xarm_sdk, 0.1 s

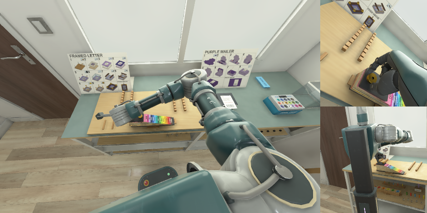R 473 47 896, 0 0 -100, 97 -25 0, 6, tips 4 32 124, 25 59 125, 7 45 69, -10 42 62, -21 40 56. Base. Head -18 56. Camera 121 -24 1467, 53 -17 -83, -31 -95 0
arm.set_servo_cartesian([473.0, 47.3, 896.1, -179.9, 0.0, 75.2])
arm.set_gripper_position(50)
arm.move_thumb(4.2, 31.6, 124.5)
arm.move_index(25.3, 59.5, 125.0)
arm.move_middle(6.7, 45.1, 69.0)
arm.move_ring(-9.9, 42.3, 61.6)
arm.move_little(-21.1, 40.3, 56.1)
base.move(0.0, 0.0, 0.0)
head.move(-18.3, 56.0)

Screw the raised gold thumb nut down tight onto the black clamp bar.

arm.set_servo_cartesian([473.1, 47.3, 896.0, -179.9, 0.1, 75.2])
arm.set_gripper_position(0)
arm.move_thumb(16.2, 42.6, 121.5)
arm.move_index(19.3, 51.5, 122.0)
arm.move_middle(6.6, 45.0, 68.4)
arm.move_ring(-9.9, 42.2, 61.7)
arm.move_little(-20.8, 40.3, 56.2)
